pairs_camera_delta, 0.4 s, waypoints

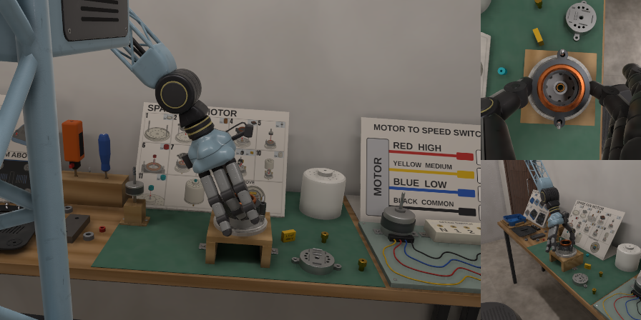R 0 93 927, 45 85 27, -2 31 -95, 75, tips 0 -50 176, 30 94 177, 0 48 178, -30 102 174. Base. Camera 1285, 6 -95 -32

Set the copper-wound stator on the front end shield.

position x=-1 y=+2 z=+1 rotation rx=-0.3 ry=+0.0 rz=+0.7 grip=-14 thumb thumb_x=+0 thumb_y=+32 thumb_z=-7 index index_x=+0 index_y=+0 index_z=+0 middle middle_x=+0 middle_y=-46 middle_z=-13 ring ring_x=+0 ring_y=+7 ring_z=-4 | base forward=+0 left=+0 turn_left=+0.0
